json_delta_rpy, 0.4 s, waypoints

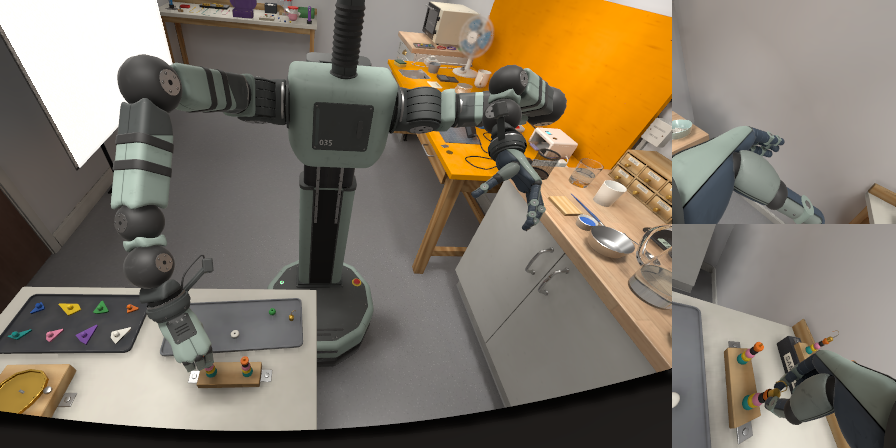R 597 -267 91, 0 1 -100, 82 58 0, 4, tips 12 27 105, 13 50 106, 6 37 56, -8 35 50. L 456 260 351, 60 -61 -52, -68 -73 8, 81, tips 13 10 103, 18 -89 104, 3 -89 105, -11 -90 102. Base. Camera 861 -95 682, -72 11 -68, 7 99 9

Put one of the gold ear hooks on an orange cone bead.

{"right": {"position": {"x": 0.2, "y": 0.1, "z": -0.1}, "grip": 0.22, "thumb": {"thumb_x": 0.5, "thumb_y": -11.0, "thumb_z": 0.2}, "index": {"index_x": -0.1, "index_y": 10.7, "index_z": 0.0}, "middle": {"middle_x": 0.0, "middle_y": 0.0, "middle_z": 2.0}, "ring": {"ring_x": 0.0, "ring_y": -1.0, "ring_z": 3.0}}, "left": {"position": {"x": 0.1, "y": 0.1, "z": 0.0}}, "base": {"forward": -0.1, "left": 0.0, "turn_left": 0.0}}
